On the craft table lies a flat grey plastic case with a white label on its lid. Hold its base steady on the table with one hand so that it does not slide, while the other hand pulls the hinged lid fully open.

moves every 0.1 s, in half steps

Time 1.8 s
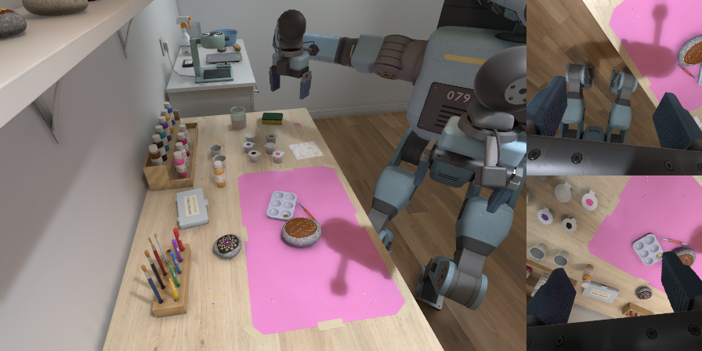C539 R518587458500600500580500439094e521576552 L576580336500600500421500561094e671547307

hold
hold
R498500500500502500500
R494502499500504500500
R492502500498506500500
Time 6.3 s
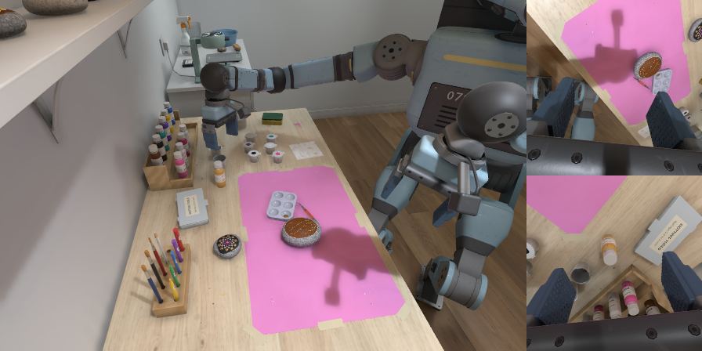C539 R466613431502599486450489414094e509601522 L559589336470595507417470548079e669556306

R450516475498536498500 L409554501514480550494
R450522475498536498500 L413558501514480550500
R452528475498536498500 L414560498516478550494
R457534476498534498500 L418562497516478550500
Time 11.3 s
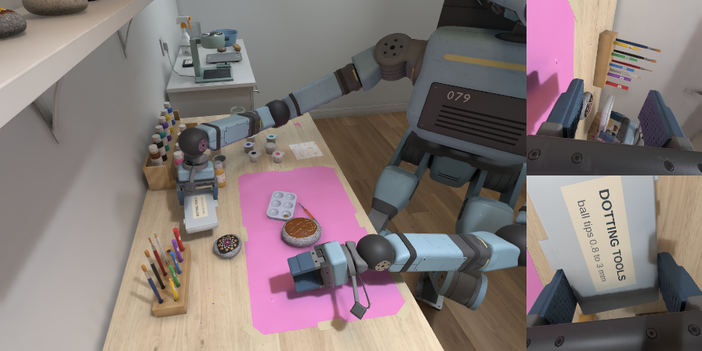C539 R451644399494598483403490476085e509620488 L513639335404521483479402497062e655647359

R557490426500502498500
R557494426500504498500
R555498426498504500500
R555500426
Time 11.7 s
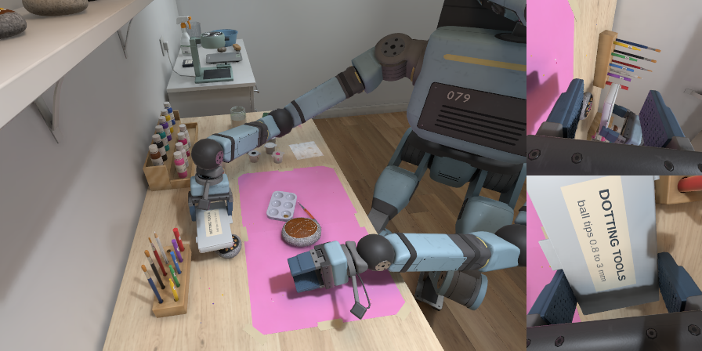C539 R463643382494598483403490478085e512623477 L513639335404521483479402497062e655647359

R557500428500502500500e510506447
R557502426500504500500e512504447
R555504426
R555508428500502500500
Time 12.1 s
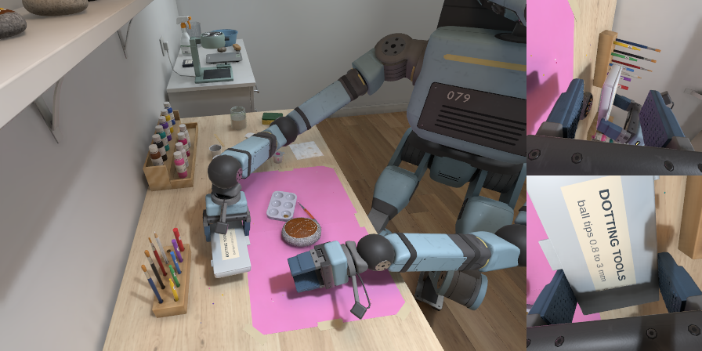C539 R475643366494598483402491480085e514624464 L513639335404521483479402497062e655647359

R555512428500504500500
R555518428498504500500 L498502500
R552528433 L487514498
R546540440500502500500e524508457 L477528496
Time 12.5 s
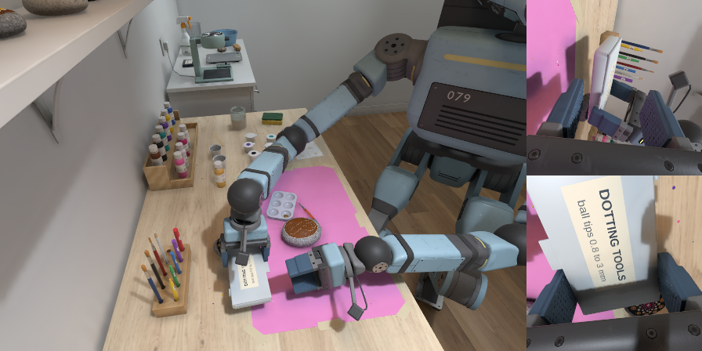C539 R487649350494598483402491483085e520627451 L511641335404521483479402497062e654646359

R531548459 L470538494
R515548481500502500500 L470540494
R507540495 L477538496
R502526500498502500500 L481530498
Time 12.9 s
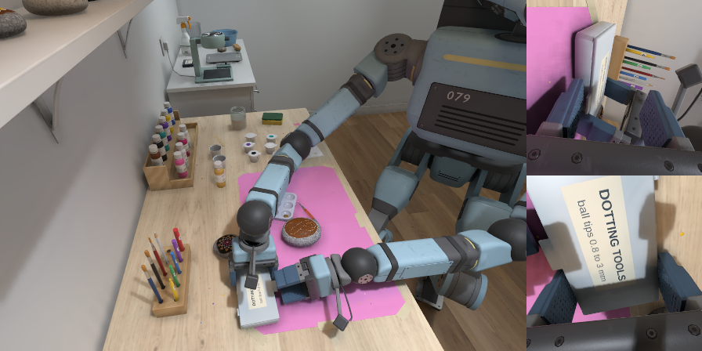C539 R490658346493598484402491484085e524629447 L505649333404521483479402497062e649642359

R500510500 L481516498
L479504496
R500504500
L496500499
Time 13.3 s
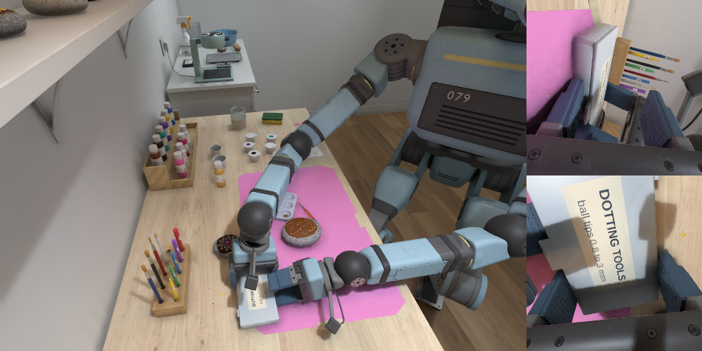C539 R490659346493598483402490485085e524630447 L502651333404521483479402497062e645638359

hold
hold
R500516500 L500498500
R500528500 L500496500
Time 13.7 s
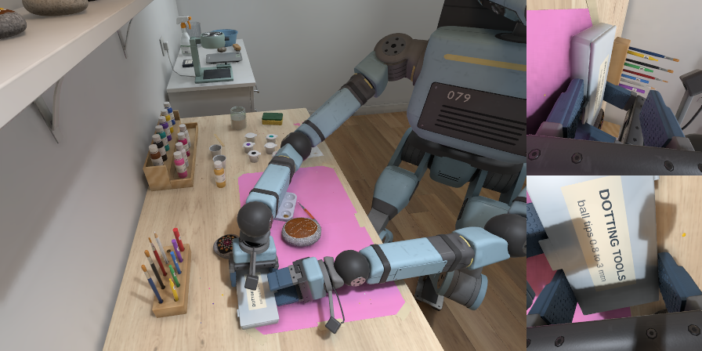C539 R490659346493598483402490485085e524630447 L502650333404521483479402497063e645637359

R500538500 L498494500
R500546500 L498490498
R500548500 L496484499
L496480499
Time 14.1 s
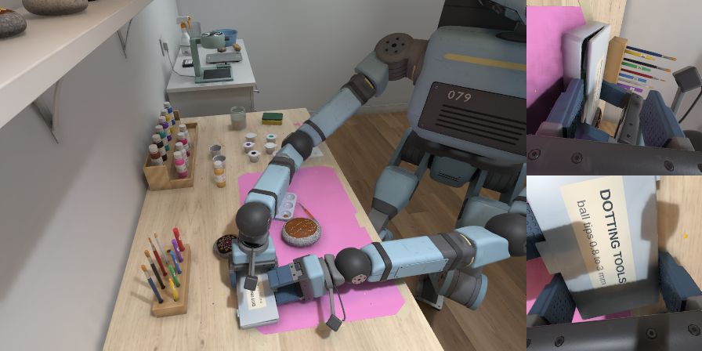C539 R490659346495598483402492484085e525630447 L502647333404521483480402497063e645637359

L496482499
L495490497
L493488497
R500546502 L493486497
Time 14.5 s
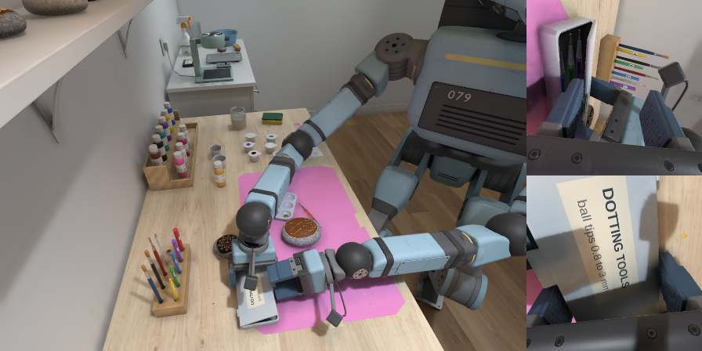C539 R490659346494598483402492484086e525630447 L502643333404521483480402497063e644637359

R500536502 L491486498
R500524502 L491486496
R500514502 L493490497
R500506502
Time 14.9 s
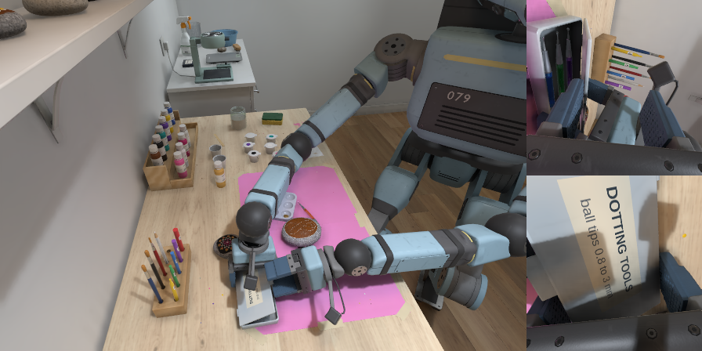C539 R490659346494598483402491485087e524630447 L501640333404521483479402497062e643636358

R500504502 L498498498
hold
hold
hold
R500500500500500500500
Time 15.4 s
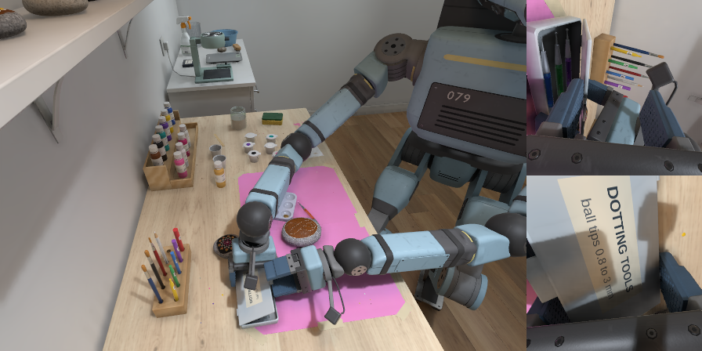C539 R490659346493598483402491485087e524630447 L500639333404521483479402497062e643635358

hold
hold
hold
R500500500500500500510
hold
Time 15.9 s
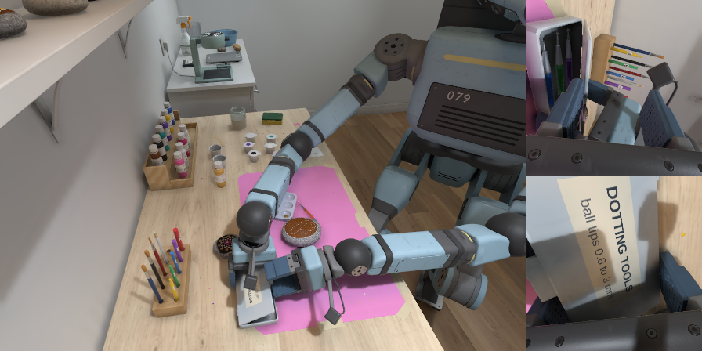C539 R490659346494598483401491485087e524630447 L500640333404521483479402497062e643635358

hold
hold
hold
R500494500 L500510500
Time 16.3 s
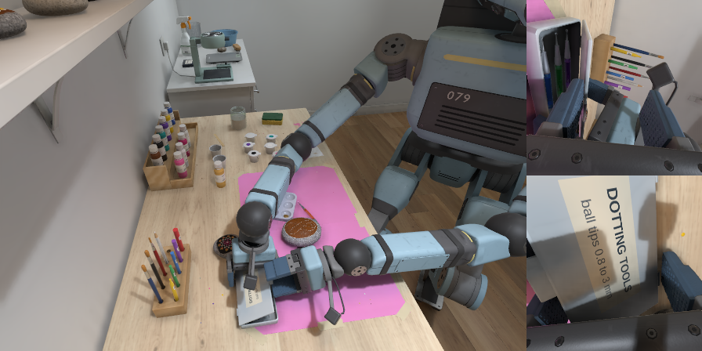C539 R490659346493598483402491485094e524630447 L500640333404521483479402497062e643635358

R500484500500498502500 L499520496
R500478500504498501500 L500524490
R498476500509500502500 L499522484
R494482499511500502500 L499520482
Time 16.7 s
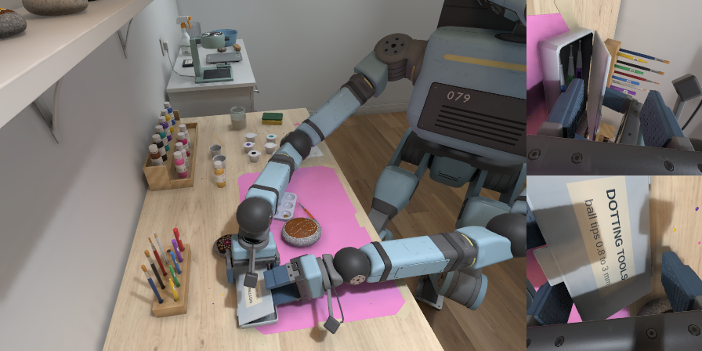C539 R490654346492599487402490484094e524628446 L500645330404521483479402497062e643634357

R489492496513500504500 L499516482
R489498496511500502500 L500514488
R491498498507500503500 L501516496
R492492500504500501500 L500514500
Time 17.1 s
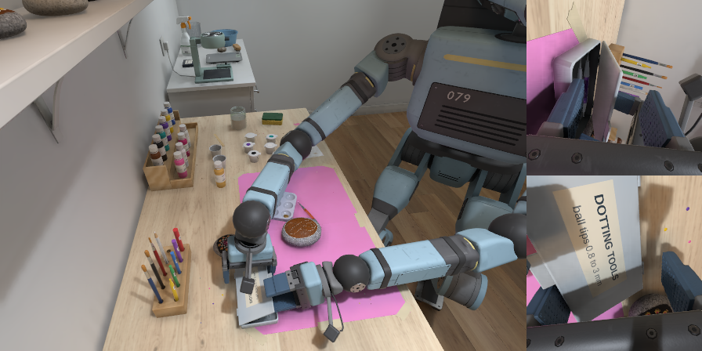C539 R488653345490599494402490483094e523625442 L500647328404521483480402497061e643632355

R492482500506500501496 L500512500
R485472497506500501500
R477462496506500501480
R472456493
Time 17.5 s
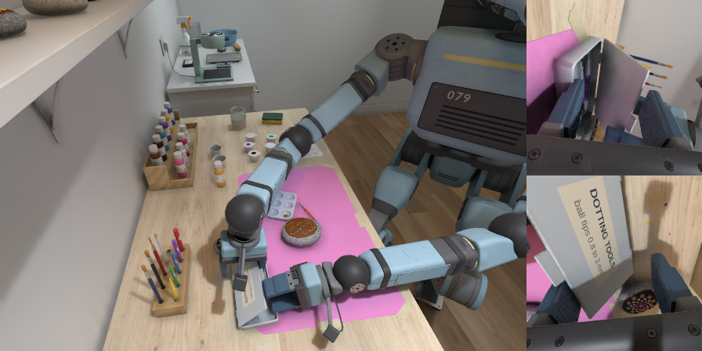C539 R484646345490599498402490483074e522620438 L500648328404520483480402497061e642632355

R470462494502500500482
R468470492
R464478493500500500486
R462488493
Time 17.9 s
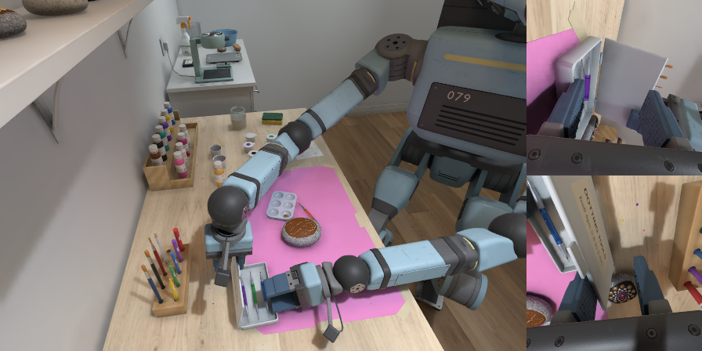C539 R476639343490600499402490483041e521613434 L500648328404520483480402497061e642632355

R464496493
R466502494
R468506494
R472508493
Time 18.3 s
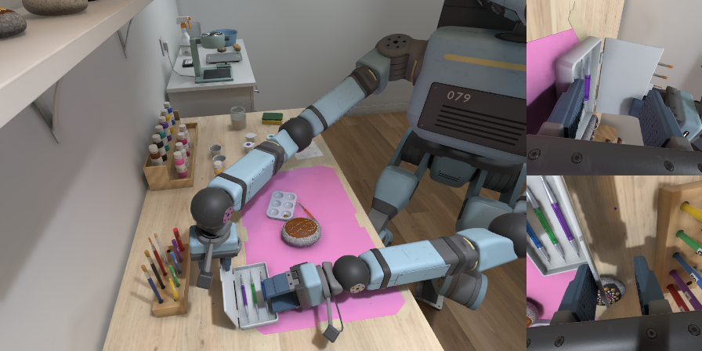C539 R469640342490600499402490483041e521608430 L500648328404520483480402497061e642632355

R477508494
R485508499
R494504499
hold
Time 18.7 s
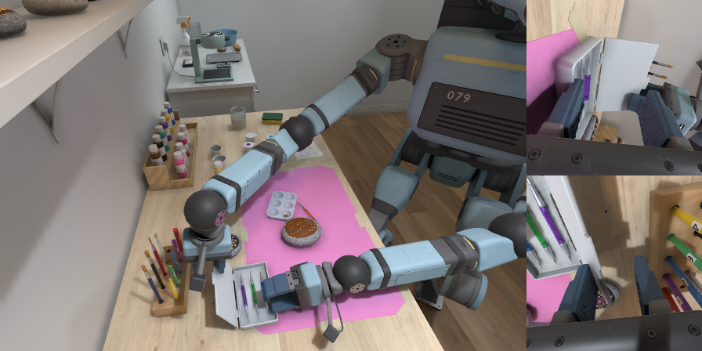C539 R467640342490600499402490483041e522606428 L500648328404520483480402497061e642632355

hold
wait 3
R498504498
hold
hold
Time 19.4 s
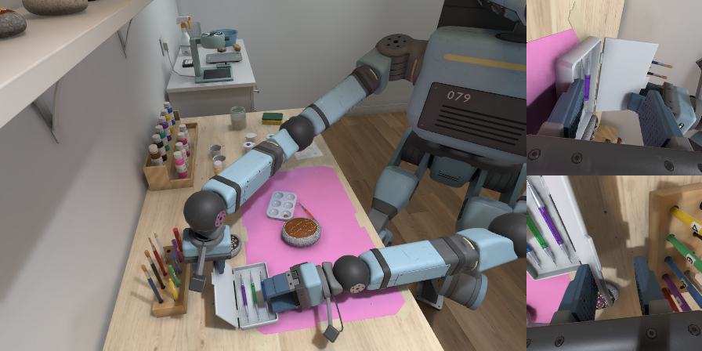C539 R466641342490599499402490483042e522606428 L500648328403520483480402497061e642632355

R504492499 L500500500
R508482500 L500490500
R513468502 L502482500
R519458504500500500491e489496516 L504474499500500500509
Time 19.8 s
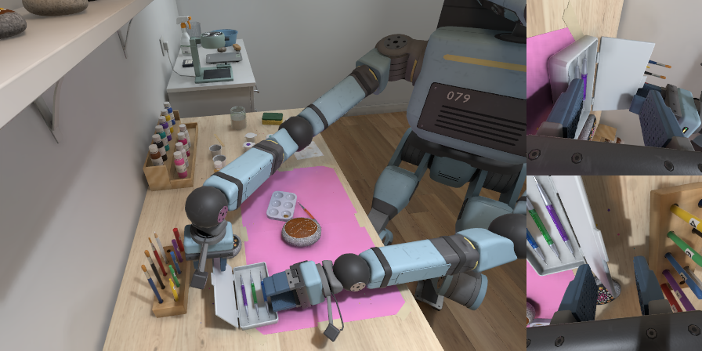C539 R468637342490600499402490483041e521606429 L500646328404521483479402497062e643632355

R540474505 L515466503
R562500506500500498481 L530460506500500500523
R576520506501500496500 L553458508
R576526506501502494490 L570460513500500500509
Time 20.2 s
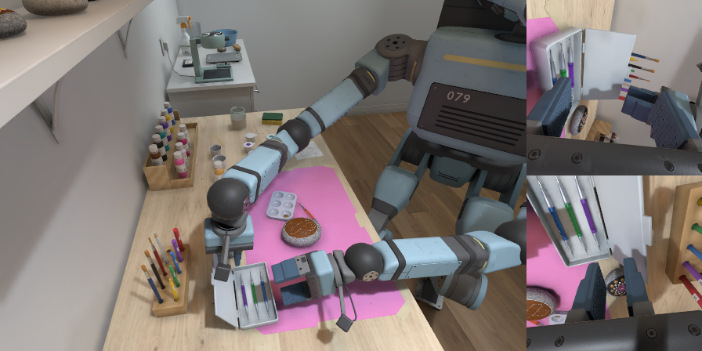C539 R480635343491600499402491483022e521612434 L507637329404521483479402497085e649639354

R574534506501500494500 L578464515
R569542507501500496500 L576472516
R558552505501500496500e514540518 L565480512
R546556505501500496500 L551484509
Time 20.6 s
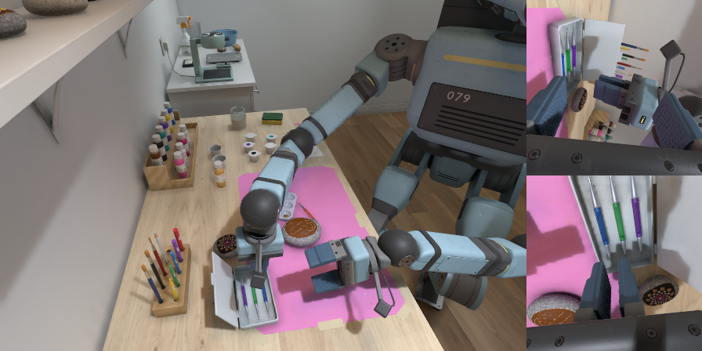C539 R496644344494600499402494483012e524622438 L523631332404521483479402497094e663650354

R534552506501500496500 L528492507
R521542504502500498503
R510522500
R504508499500500498497
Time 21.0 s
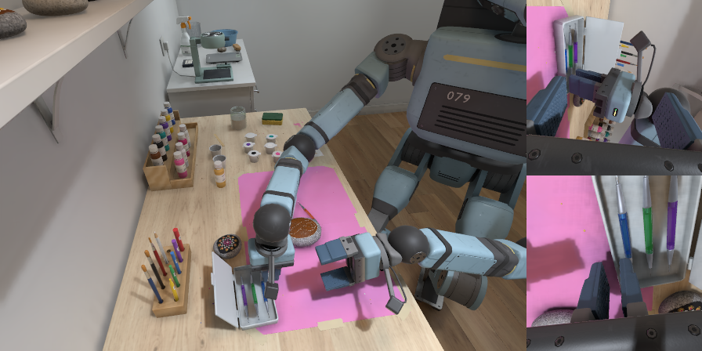C539 R501653345496600500402496483015e526627440 L527630333404521483479402497094e666652354

R500500500 L500500500
R500500500500500500500
hold
hold
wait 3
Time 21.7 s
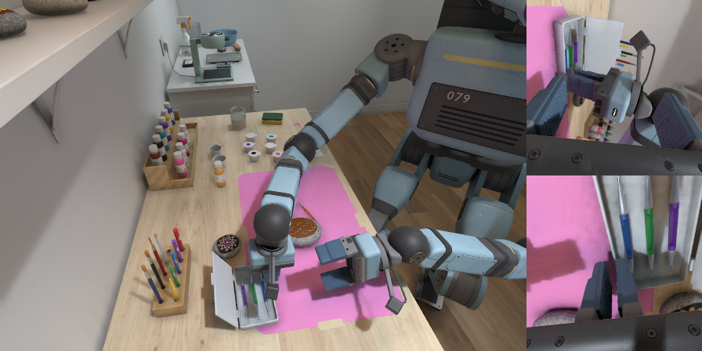C539 R501653345497600500402497483010e526628440 L527630333404521483479402497094e666652353

R500498502
hold
hold
hold
R498510500500498500500
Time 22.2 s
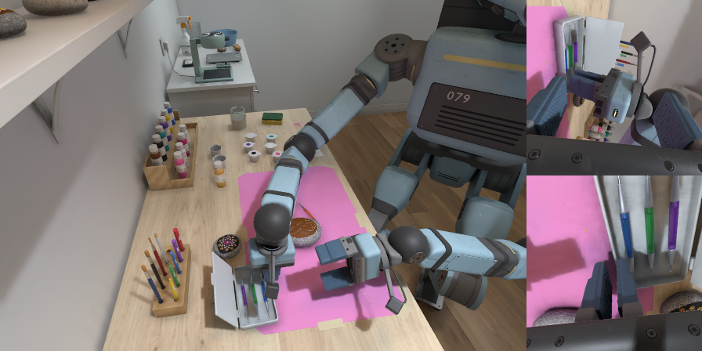C539 R501653345497600500402497483010e526628440 L527630333404521483479402497094e666652353

R496520501
R498524500500498500500
R500522498
R500516500
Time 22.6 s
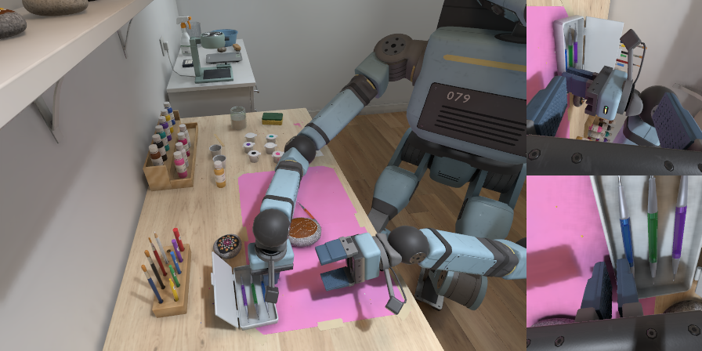C539 R500657345497600500402497481010e527629440 L527630333404521483479402497094e666652353

R500510500
hold
hold
R500500500500500500490
hold
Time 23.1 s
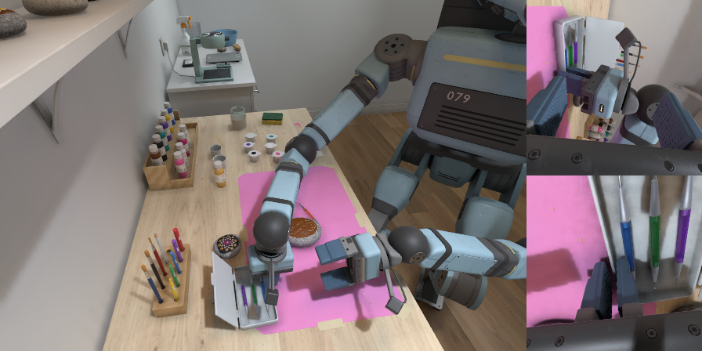C539 R500658345497600500402497481010e527629440 L527630333404521483479402497094e666652353

hold
hold
hold
hold
R500484502
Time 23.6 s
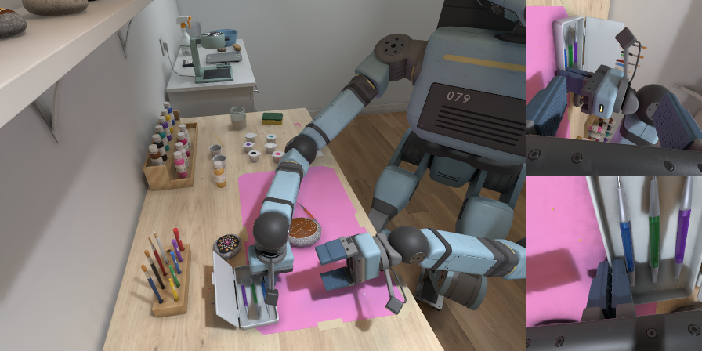C539 R500659345497600500402497481002e527629440 L527630333404521483479402497094e666652353

R499466506
R493446526500498500500e478486523
R485438550
R472448568500498500500
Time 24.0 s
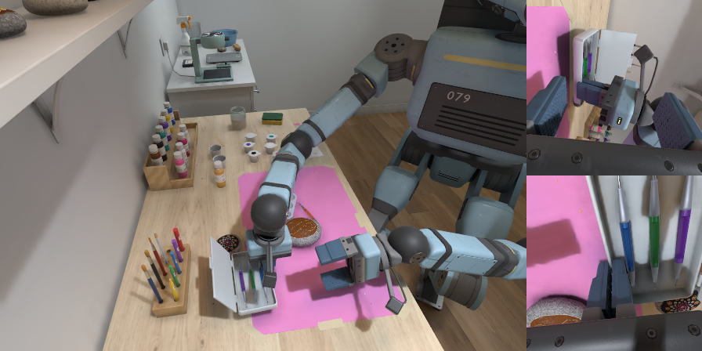C539 R499650349497600500402497481002e523627445 L527630333404521483479402497094e666652353

R464468578500496500500
R457480582 L500500500
R452486580500498500500
R450492579500496500500e473492572
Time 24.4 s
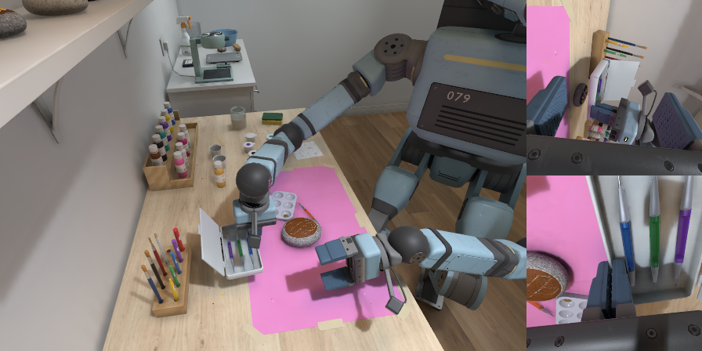C539 R492643366497600499402496479002e518628460 L527630333404521483479402497094e666652353

R448494579e473488572
R446496578502498500500
R443498576
R443500574500498500500
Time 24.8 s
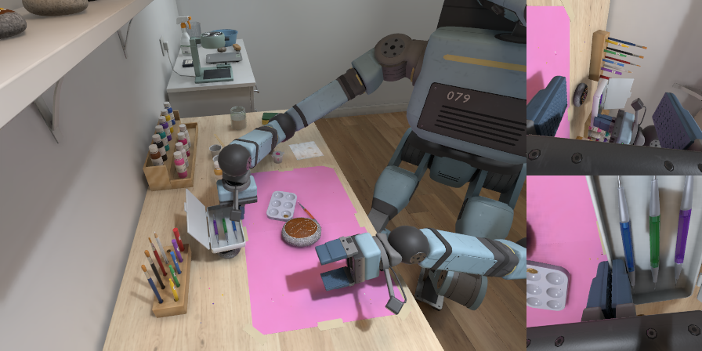C539 R478642386497600500403497476002e513626475 L527630333404521483479402497094e666652353

R443502572500496500500
R441504573
R438506571500498502500e489480557
R436512567e490480553
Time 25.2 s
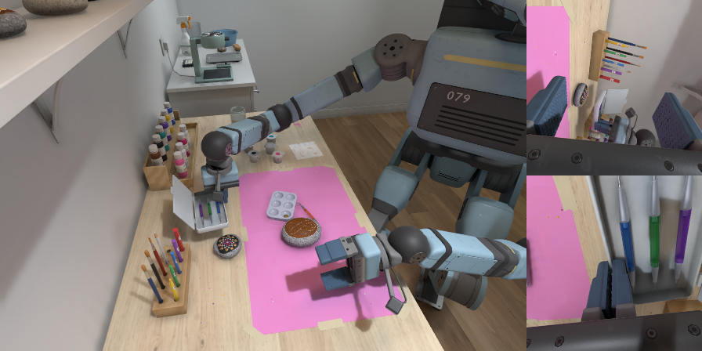C539 R466643402497600500403497474002e511622489 L527630333404521483479402497094e666652353

R435518563500496500500
R436528557
R438540549500498502500
R457548531
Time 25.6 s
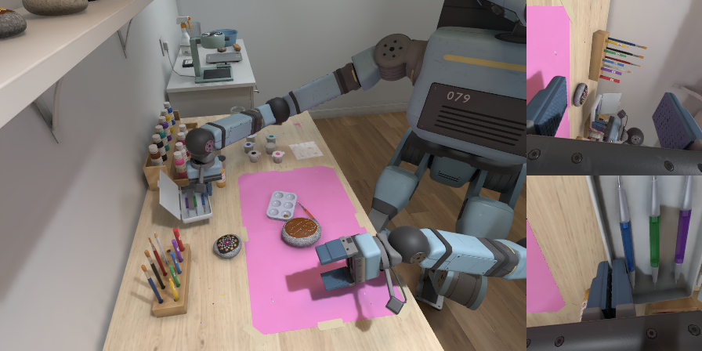C539 R453648414497600500404497472002e510620496 L527630333404521483479402497094e666652353

R476548515
R491538504498498500500
R496526501
R500512500
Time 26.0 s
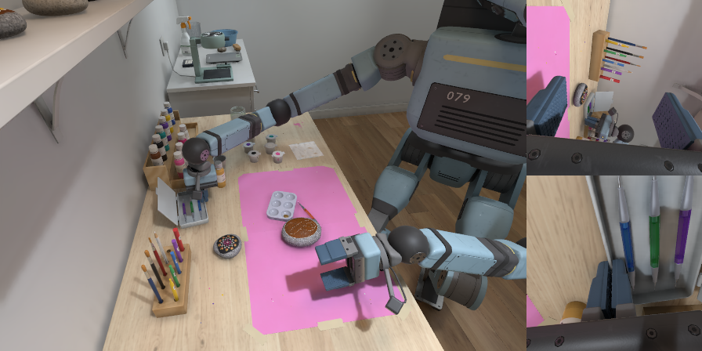C539 R448658417497600499404497471002e511622496 L527630333404521483479402497094e666652353

hold
hold
R500500500
R500500500500500500511
hold
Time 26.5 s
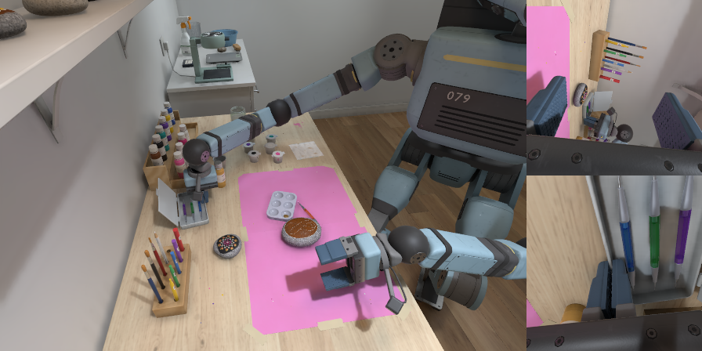C539 R448659417497600499404497471003e511622496 L527630333404521483479402497094e666652353

hold
hold
R500498500
R500488500
R500474500500500500503
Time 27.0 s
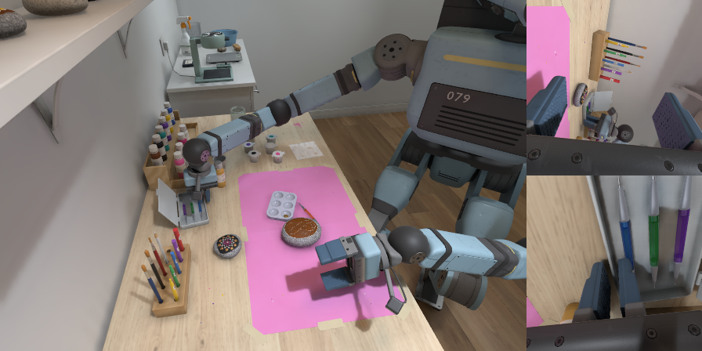C539 R448658417497600499404496471013e511622496 L527630333404521483479402497094e666652353

R502452500
R506432501500500500534
R509418502e485470507
R511414504500500500540
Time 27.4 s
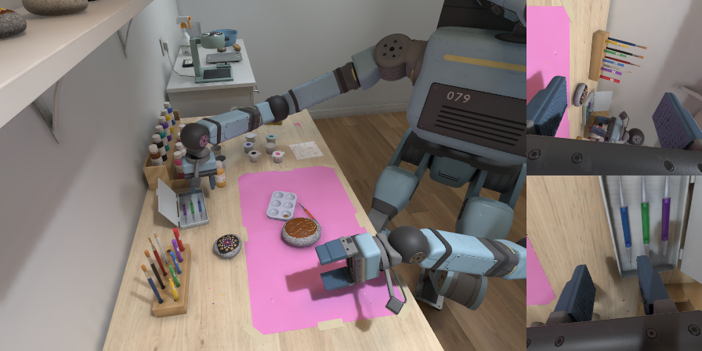C539 R449644417496600499404496471050e509618497 L527630333404521483479402497094e666652353

R513424506500500500540
R513440504502500500523e489472508
R507468503e491478506
R502490500
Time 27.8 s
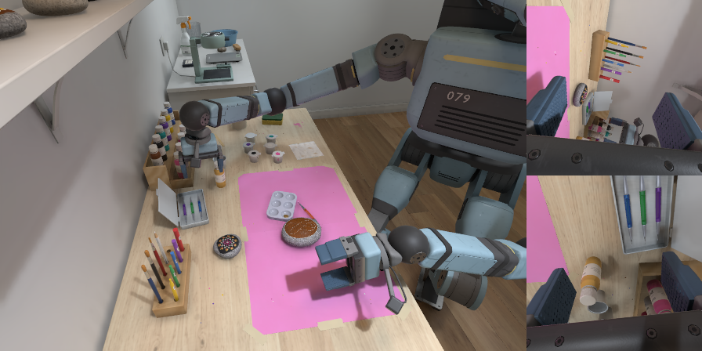C539 R452631418496600500404496471093e507612498 L527630333404521483479402497094e666652353

hold
hold
hold
hold
